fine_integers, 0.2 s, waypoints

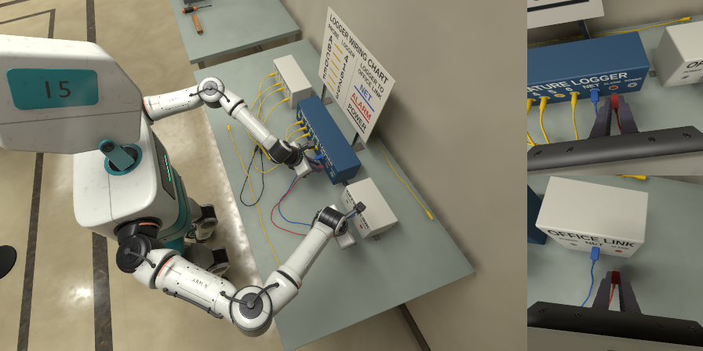R 636 -321 58, 38 0 -92, 0 -100 0, 16. L 659 -45 61, 61 -1 -79, -1 -100 0, 16. Base. Camera 334 -481 973, 11 46 -88, 94 -34 -7
63578,-32115,5837,-30806,53,-6138,1571,65893,-4494,6125,29661,-111,10191,1575,0,0,0

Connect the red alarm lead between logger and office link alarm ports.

67478,-32106,6114,-30772,229,-6181,0,67313,-4387,6133,29709,-266,10141,0,0,2,2
